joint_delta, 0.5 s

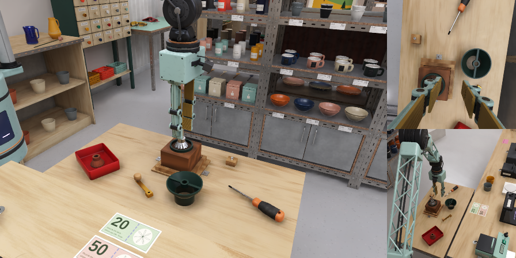R joints -14 44 98 1 38 14, 810 199 1006, -1 1 -100, -1 -100 0, 50. Torso joints 226. Base. Camera 1169 -457 1417, -38 78 -49, 89 45 2

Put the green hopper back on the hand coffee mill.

R559574461494462446500 B500500500
